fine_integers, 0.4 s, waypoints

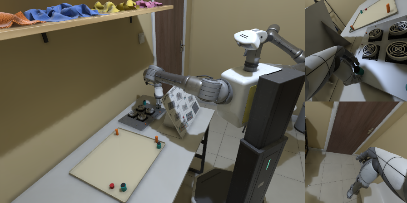R 427 -523 362, 0 0 -100, 100 0 0, 104, tips 9 -10 133, 25 112 135, 7 113 135, -11 113 131. L 623 249 42, 0 1 -100, 96 -30 0, 33, tips 15 -26 134, 26 -75 136, 7 -75 135, -11 -43 69. Base. Camera -539 856 819, 78 -38 -49, -46 -89 -5
42704,-52305,36154,-22199,-22194,-9,10370,876,-995,13308,2490,11223,13492,653,11268,13535,-1139,11307,13135,62254,24887,4185,-25234,-18601,-38,3284,1452,-2592,13410,2555,-7532,13557,680,-7459,13536,-1063,-4336,6943,0,0,0

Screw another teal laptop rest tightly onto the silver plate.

42692,-52294,36149,-22207,-22203,0,10370,877,-993,13309,2491,11221,13493,655,11266,13535,-1140,11305,13136,62348,25070,4145,-15234,-27484,-32,3270,1443,-2644,13414,2556,-7581,13556,707,-7471,13533,-1062,-4336,7143,-3,3,6
